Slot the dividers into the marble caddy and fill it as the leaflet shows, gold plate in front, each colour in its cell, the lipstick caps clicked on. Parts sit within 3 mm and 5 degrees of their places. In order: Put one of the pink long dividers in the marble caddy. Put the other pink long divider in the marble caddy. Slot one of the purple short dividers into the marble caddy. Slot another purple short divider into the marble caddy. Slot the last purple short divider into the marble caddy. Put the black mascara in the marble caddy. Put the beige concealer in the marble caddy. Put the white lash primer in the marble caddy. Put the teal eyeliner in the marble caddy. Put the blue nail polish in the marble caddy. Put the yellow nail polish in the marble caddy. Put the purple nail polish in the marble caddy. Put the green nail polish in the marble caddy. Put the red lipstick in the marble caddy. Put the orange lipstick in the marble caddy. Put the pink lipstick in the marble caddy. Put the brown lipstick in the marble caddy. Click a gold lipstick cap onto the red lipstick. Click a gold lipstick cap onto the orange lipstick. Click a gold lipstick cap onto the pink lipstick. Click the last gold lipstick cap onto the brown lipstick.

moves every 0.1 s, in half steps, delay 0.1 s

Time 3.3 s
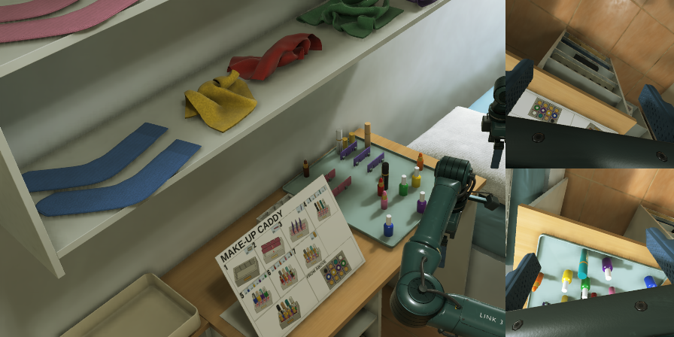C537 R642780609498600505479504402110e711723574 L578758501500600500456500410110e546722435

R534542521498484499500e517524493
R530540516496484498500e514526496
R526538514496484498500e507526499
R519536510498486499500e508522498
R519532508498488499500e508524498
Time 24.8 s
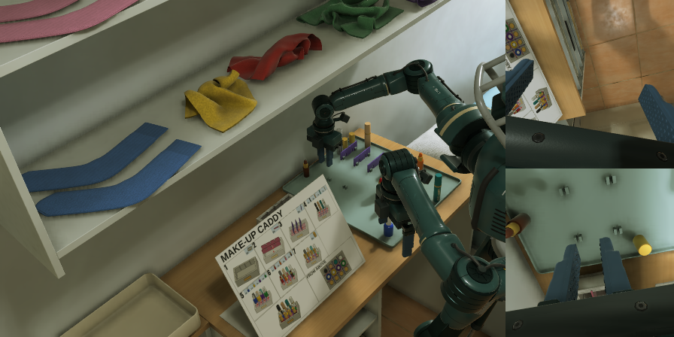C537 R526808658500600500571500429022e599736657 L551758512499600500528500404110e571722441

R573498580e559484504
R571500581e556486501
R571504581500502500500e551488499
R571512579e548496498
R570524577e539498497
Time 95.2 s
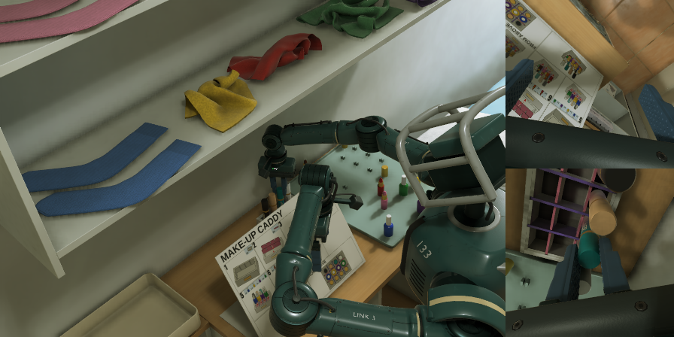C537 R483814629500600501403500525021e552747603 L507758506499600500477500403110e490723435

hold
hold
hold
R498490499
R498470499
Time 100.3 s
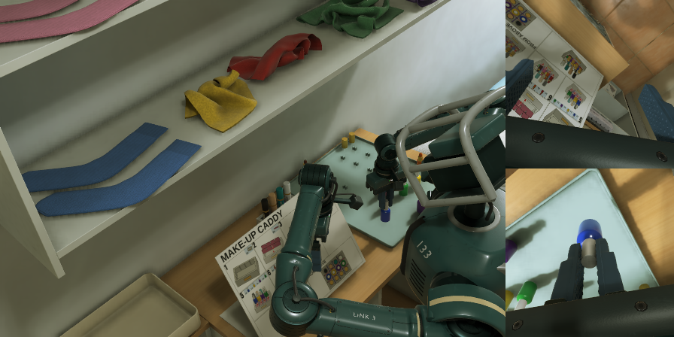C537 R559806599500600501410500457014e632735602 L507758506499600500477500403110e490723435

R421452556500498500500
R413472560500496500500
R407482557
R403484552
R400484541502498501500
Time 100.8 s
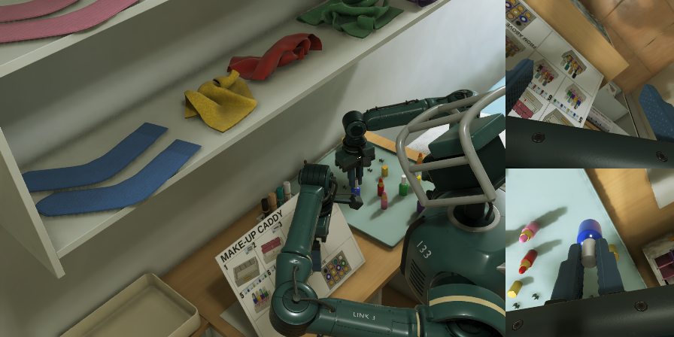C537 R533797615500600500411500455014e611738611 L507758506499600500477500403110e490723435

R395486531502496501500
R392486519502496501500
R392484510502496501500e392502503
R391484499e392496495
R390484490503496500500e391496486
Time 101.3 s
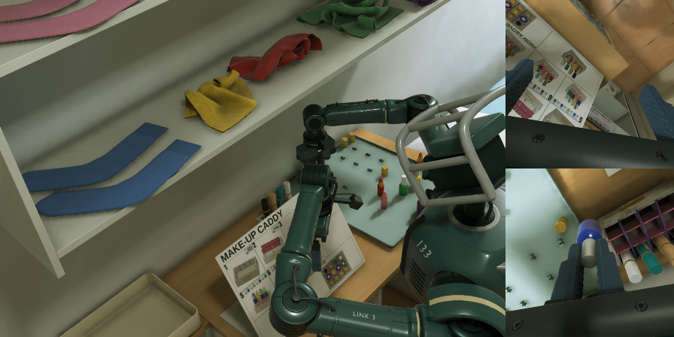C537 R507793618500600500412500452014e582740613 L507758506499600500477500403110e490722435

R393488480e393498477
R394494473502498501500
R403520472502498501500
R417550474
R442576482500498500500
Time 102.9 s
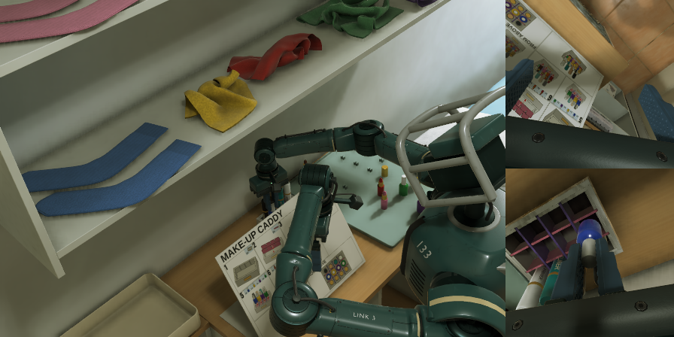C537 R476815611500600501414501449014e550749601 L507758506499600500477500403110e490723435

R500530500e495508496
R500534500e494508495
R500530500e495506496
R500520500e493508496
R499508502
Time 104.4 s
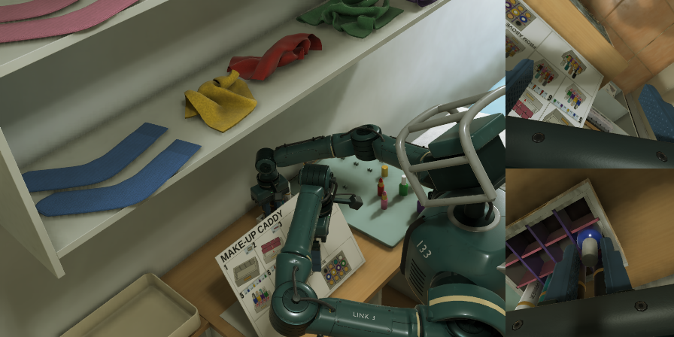C537 R476819611500600501414501449023e549751600 L507758506499600500477500403110e490723435

R524434512
R548442527500498500513
R576468541
R593488551498496499500
R601498551498494499500
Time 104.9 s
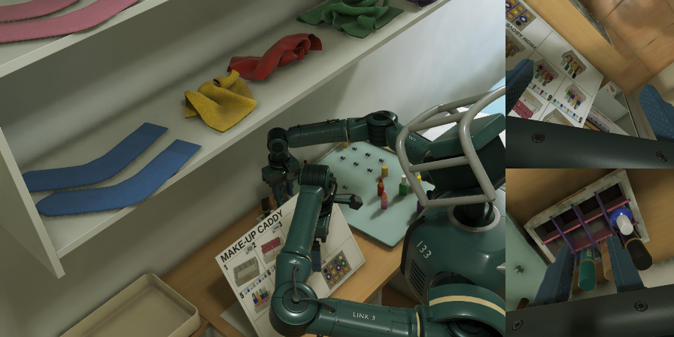C537 R491808619500600501415501448036e565746609 L507758506499600500477500403110e490723435

R602502550
R605504547500496500500
R604502544500494500500
R604502544
R606502543498496499500
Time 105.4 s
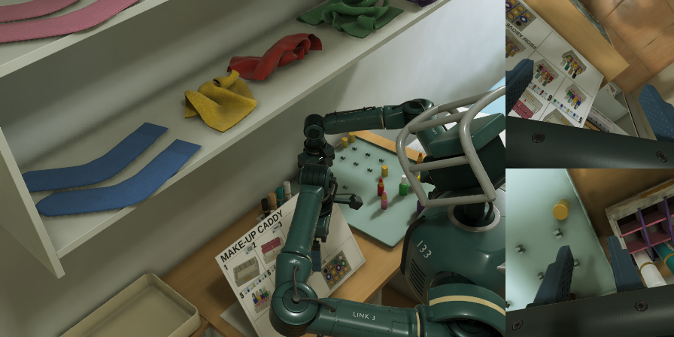C537 R519809631500600501417501444036e591743614 L507758506500600500477500403110e490723435

R607502538498494499500
R608502537
R608502534500496500500
R609502532500496500500e582482481
R609502530500494500500e579486475
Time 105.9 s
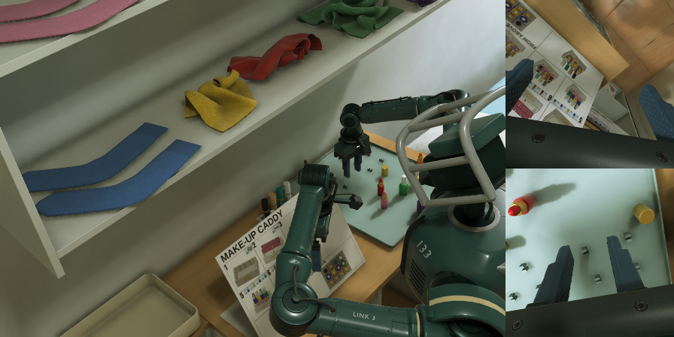C537 R548809641500600501420501440036e615737610 L507758506500600500477500403110e490723435

R609502527e574486471
R610502525500496500500e568486469
R611502524501496498500
R612502522501496498500
R611506518500496500500
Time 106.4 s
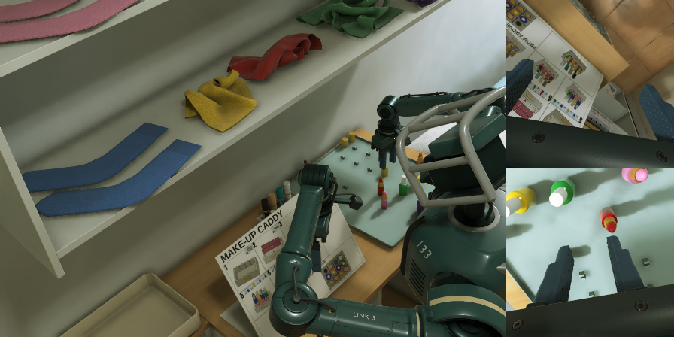C537 R578810647500600501422501437036e633733601 L507758506499600500477500403110e490723435

R606512517500496500500
R583520513498496499500
R552528507
R523526504
hold
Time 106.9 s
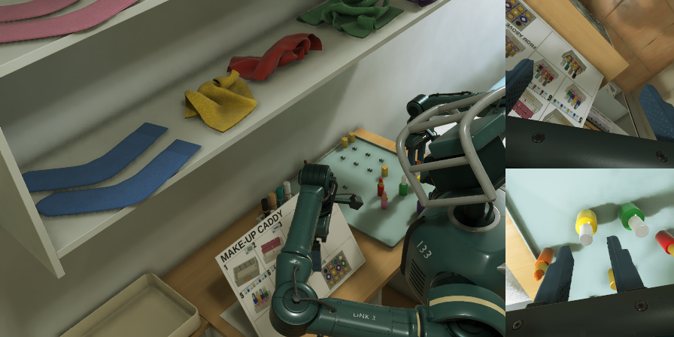C537 R597815650500600500424500435036e640731596 L507758506499600500477500403110e490723435

hold
R500500500
hold
R500510500
R500528500e497512503
R500538500
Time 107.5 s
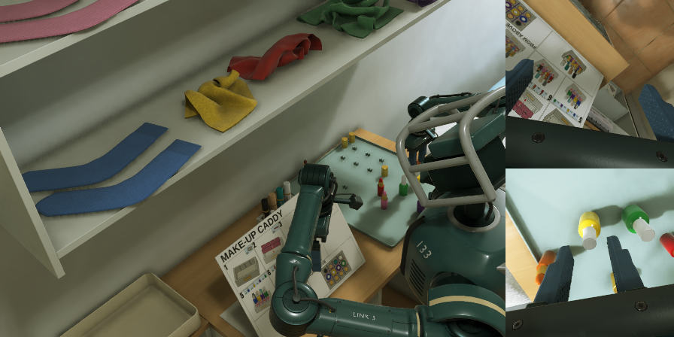C537 R597817650500600501424501435036e640732597 L507758506499600500477500403110e490723435

R500538500
R500526500
hold
R500502500
R500500500500500500464
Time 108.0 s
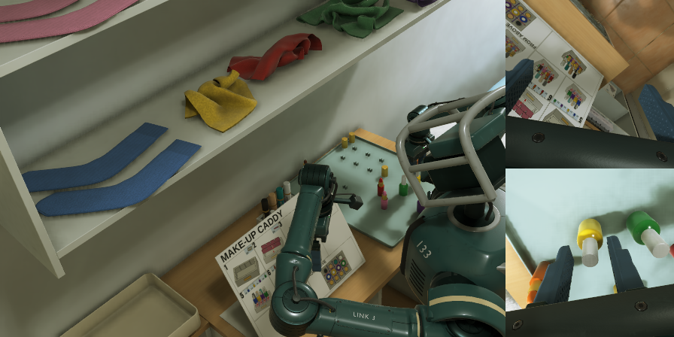C537 R597824650500600500424501435036e638734598 L507758506499600500477500403110e490723435

hold
hold
hold
hold
hold
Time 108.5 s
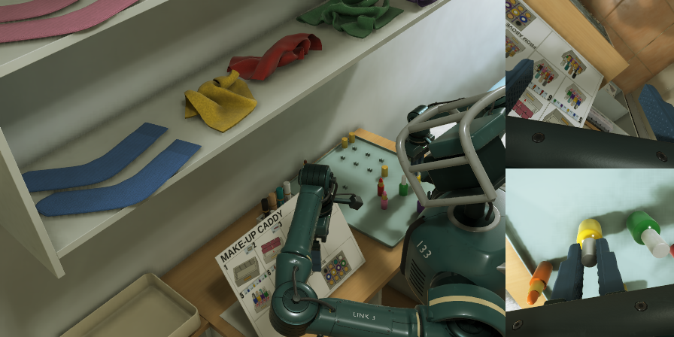C537 R597824650500600500424501435014e638734598 L507758506499600500477500403110e490723435

R500496500
R500480500
R498458499
R490432497
R478412492
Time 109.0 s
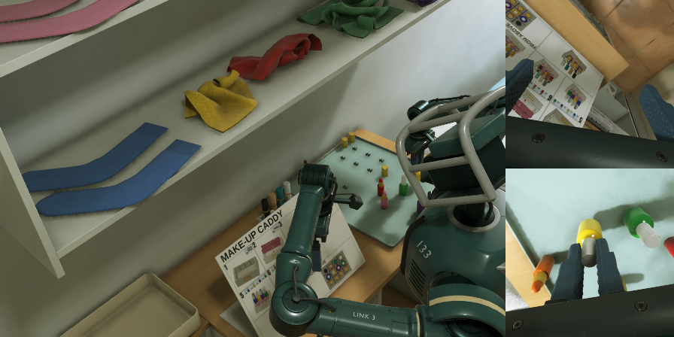C537 R596815650500600501424501435014e640732596 L507758506499600500477500403110e490723435

R459410486
R439420482
R419442478500498500500e476502519
R406462472500496500500e467510527
R400478470e456516533
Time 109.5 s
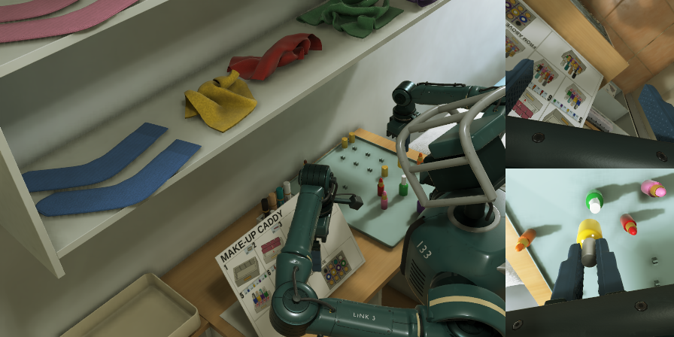C537 R578797645500600501425501434014e637730599 L507758506499600500477500403110e490723435

R398490468500498500500
R397496470
R397498470500498500500
R397500470499496502500
R397500470
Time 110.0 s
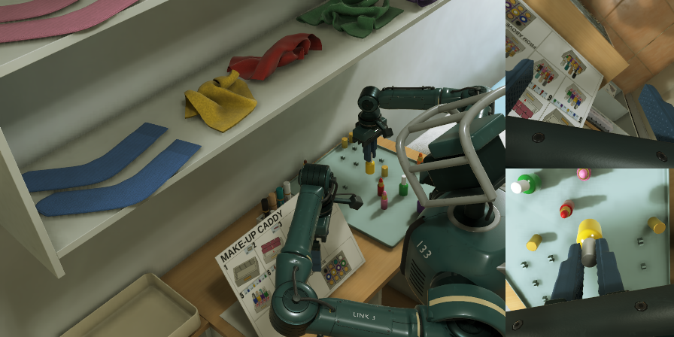C537 R551795637500600501426501433014e620734608 L507758506499600500477500403110e490723435

R397498470500498500500
R397498470500498500500
R397498470502496501500
R397498470
R397500470500498500500
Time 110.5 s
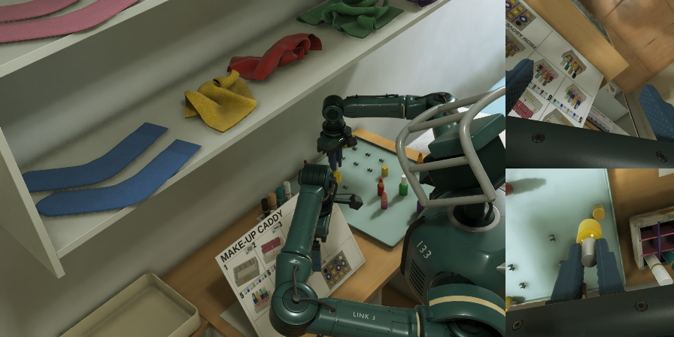C537 R523795629500600501428501431014e596741614 L507758506499600500477500403110e490723435

R397500470500498500500
R397502470500496500500e403508491
R397506470e399508483
R398516471500498503500e402512477
R407534471
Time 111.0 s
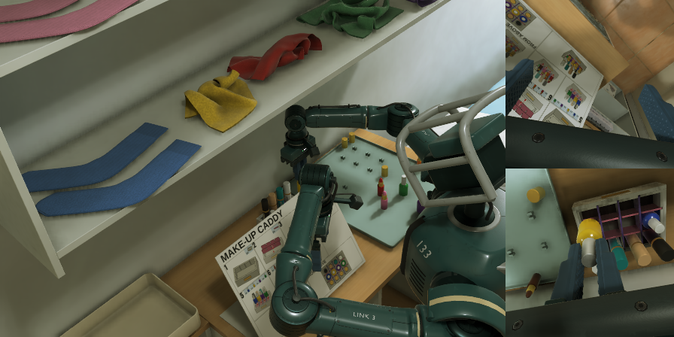C537 R495797621501600500429501429014e569745610 L507758506499600500477500403110e490722435

R423554476502498501500
R443568483
R470564493
R488548498
R497524500
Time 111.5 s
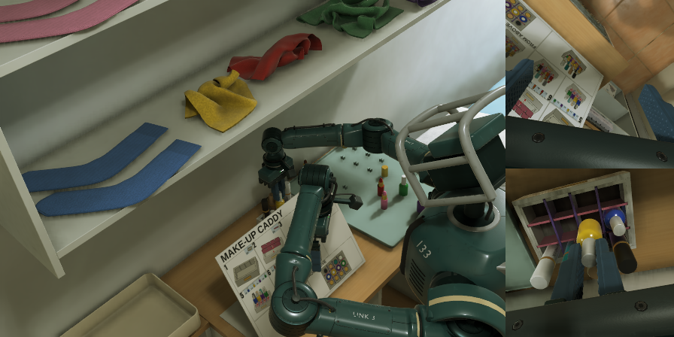C537 R482811617500600501430501429014e556751604 L507758506499600500477500403110e490723435

R500508500
hold
hold
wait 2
R500506500
R500514500
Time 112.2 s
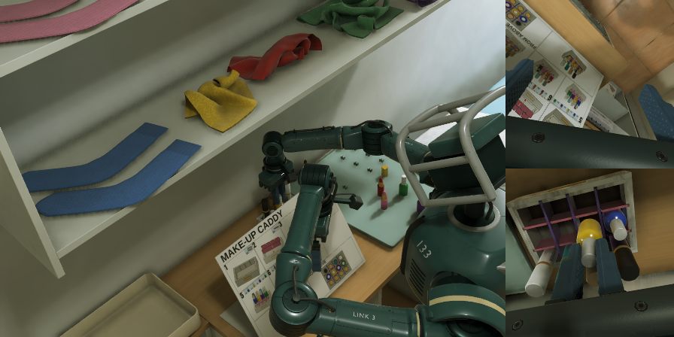C537 R482812617500600501430501429014e556752604 L507758506499600500477500403110e490723435

R500520500
R500522500
R499530502
R499536502
R500530500
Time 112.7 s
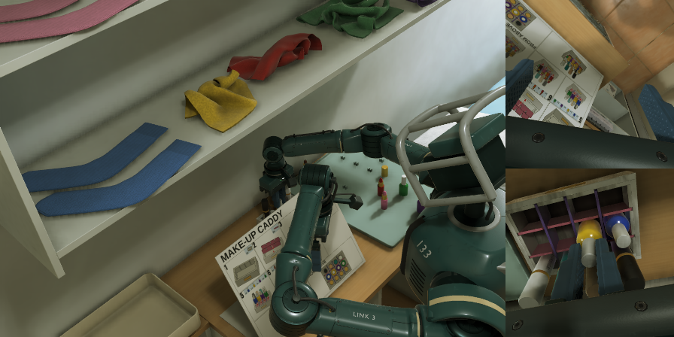C537 R482819617500600501430501429014e555755603 L507758506499600500477500403110e490723435

R500518500
R500508500
R500504500
hold
hold
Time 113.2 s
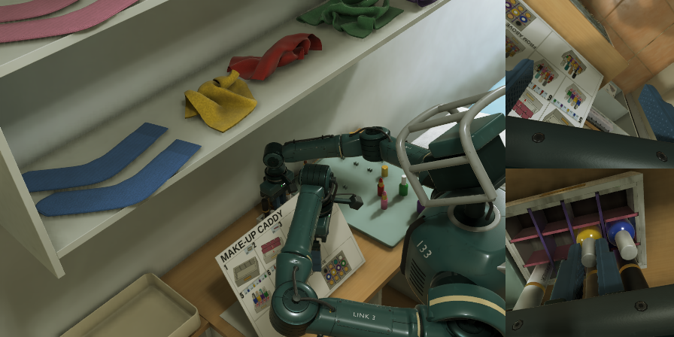C537 R482822617500600501430501429014e555756602 L507758506499600500477500403110e490722435

R500502500498500499510
R500502500498500499509
R500502500500500500500
hold
R500488500
R500470500
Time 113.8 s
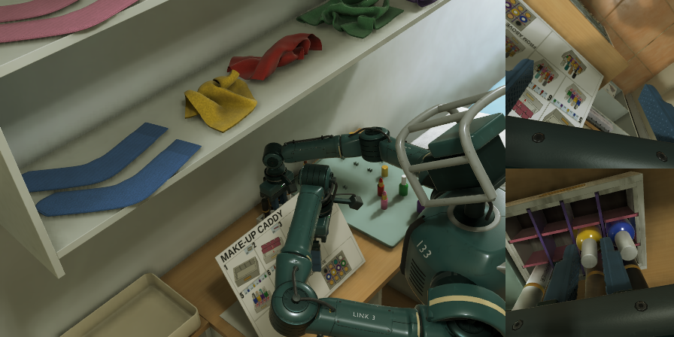C537 R482822617501600501430501428023e555755602 L507758506499600500477500403110e490723435

R507450504
R516436509e524470518
R537442518500500500513e539470525
R565464532e565478532
R587484540e586482534
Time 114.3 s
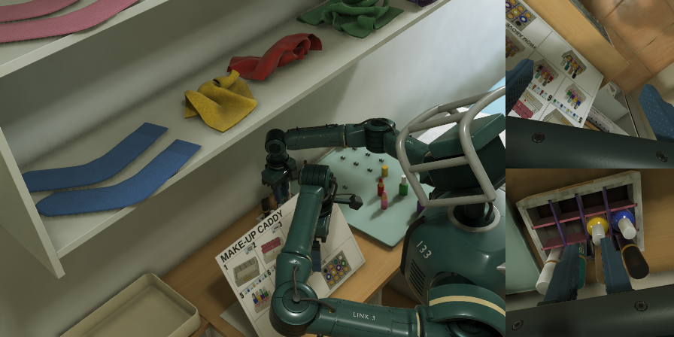C537 R488809620500600501430501429030e564749608 L507758506499600500477500403110e490723435

R597494540
R598500533
R600502527
R602502522
R604502517
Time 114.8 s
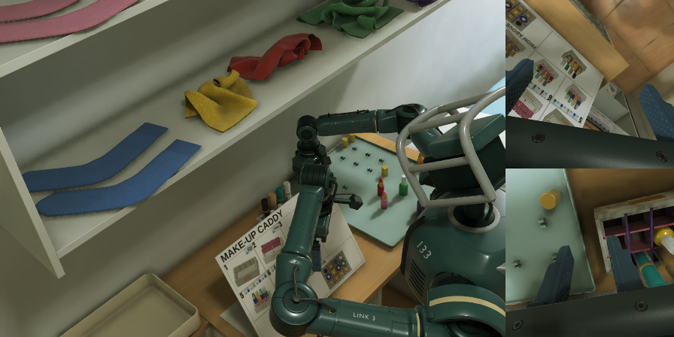C537 R514808629500600501430501429036e590745613 L507758506500600500477500403110e490723435

R604502510
R604502504
R606502499
R606502493
R606502490
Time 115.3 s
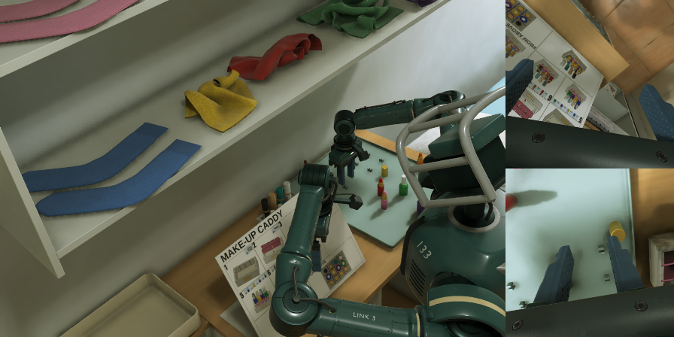C537 R545809630500600501430501429036e615735610 L507758506500600500477500403110e490723435

R604502486e584460463
R604502483e580464458
R602502479e578464451
R602502476e575466446
R601502473
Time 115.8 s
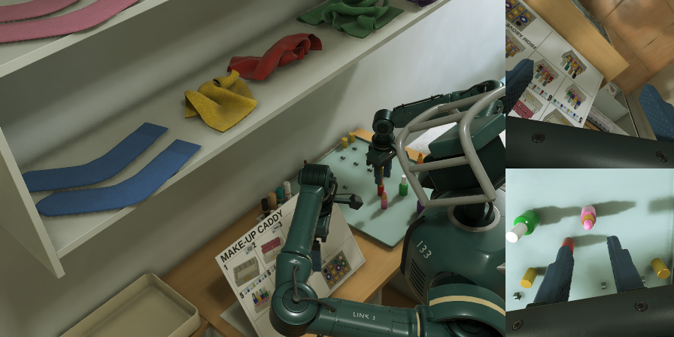C537 R570809626500600501430501429036e636725598 L507758506500600500477500403110e490723435

R597506472
R593514471
R572522477
R543528487
R520524496
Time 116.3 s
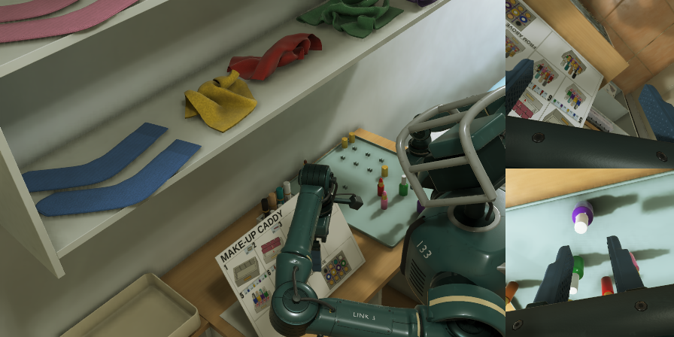C537 R594814618500600501430501429036e648718586 L507758506499600500477500403110e490723435

R506512500500500500500
hold
R500500500
hold
R500510500
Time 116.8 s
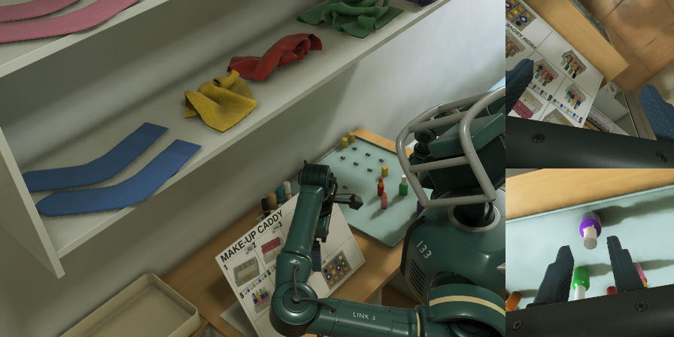C537 R594815618500600501430501429036e648718586 L507758506499600500477500403110e490723435

R500528500e498514509
R500538500
R500538500
R500526500
R500512500
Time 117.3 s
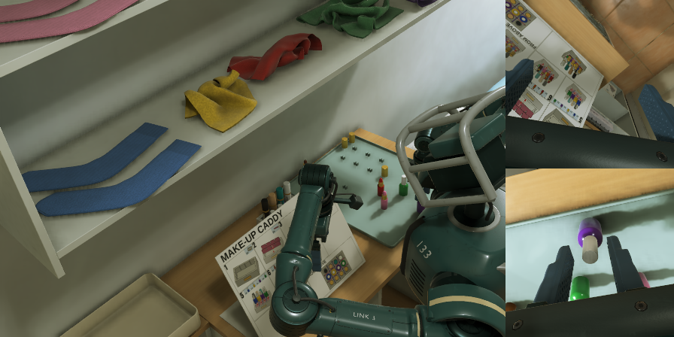C537 R594823618500600501430501428036e646722589 L507758506499600500477500403110e490723435

R500502500
hold
R500500500500500500464
hold
hold
hold
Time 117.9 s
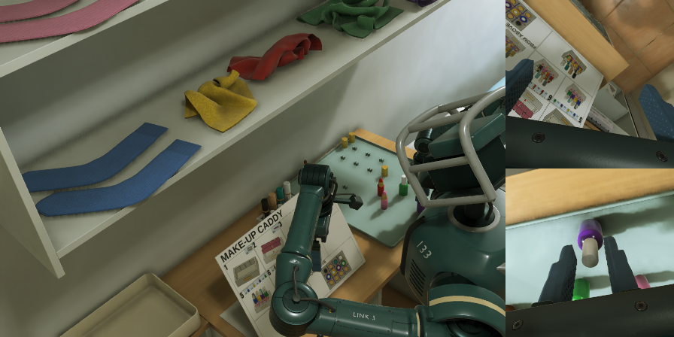C537 R594824618500600501430501428021e645722589 L507758506499600500477500403110e490723435

hold
hold
R500488500
R497466500
R484444500
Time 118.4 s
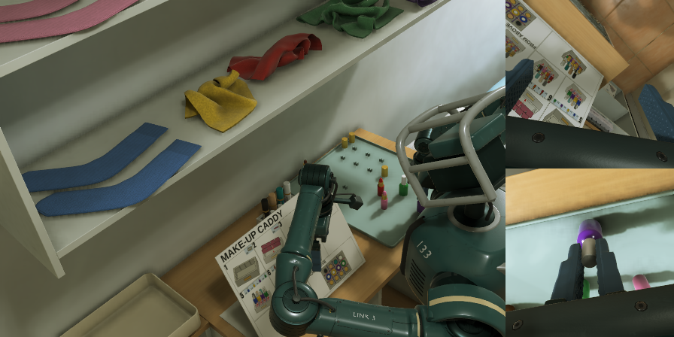C537 R594822618500600501430501429014e646721588 L507758506499600500477500403110e490723435

R465424501
R441424502e489498509
R416436502e474512530
R400454504e454522550
R393470506e441530560
